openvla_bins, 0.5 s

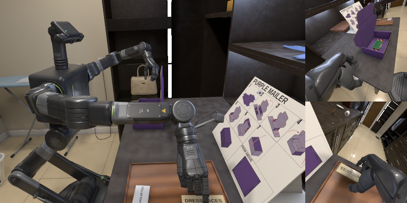R 138 248 531, 21 92 32, -4 34 -94, 42, tips 15 7 125, 15 86 126, 6 43 74, -10 40 66, -21 39 59. L -23 -152 1246, -19 97 13, -74 -23 63, 41, tips 15 -19 124, 23 -74 126, 6 -75 125, -10 -40 66, -22 -39 60. Base. Camera 484, -4 -92 -39

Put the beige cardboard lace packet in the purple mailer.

129 136 129 136 128 126 96 128 132 128 128 125 128 128 128 128 128 128 128 128 128 128 128 128 128 128 128 128 108 128 128 128 128 128 128 128 128 128 128 128 128 128 128 128 128 128 128
